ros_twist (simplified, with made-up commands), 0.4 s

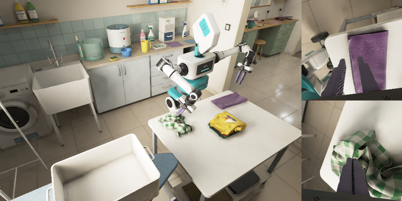R 309 -443 93, -46 -10 -88, 86 18 -47, 2. L 340 258 144, -4 -20 -98, 98 -20 0, 28. Base. Camera 1058 -1193 952, -68 45 -57, 57 82 -3

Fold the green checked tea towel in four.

right_twist: {linear: {x: 0.001, y: 0.005, z: 0.059}, angular: {x: 0.07, y: -0.16, z: -0.11}}
right_gripper: {position: 0.001}
left_twist: {linear: {x: 0.000, y: 0.000, z: 0.000}, angular: {x: 0.00, y: 0.00, z: 0.00}}
left_gripper: {position: 0.028}
cmd_vel: {linear: {x: 0.000, y: 0.000}, angular: {z: 0.000}}
